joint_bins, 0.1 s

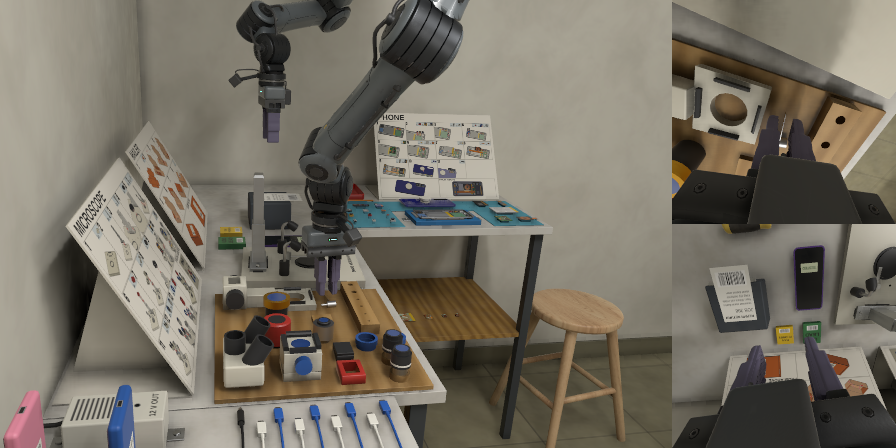R joints 10 53 -38 113 -84 -42 -53, 300 -300 262, 0 0 -100, 0 100 0, 46. L joints 34 23 -100 72 -38 -36 37, 268 129 38, 0 0 -100, -100 -3 0, 14. Torso joints 698. Base. Camera 582 1158 515, -29 -91 -31, -96 29 5

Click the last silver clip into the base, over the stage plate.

128 128 128 128 128 128 128 126 129 125 124 123 131 132 128 39 128 128 128 128
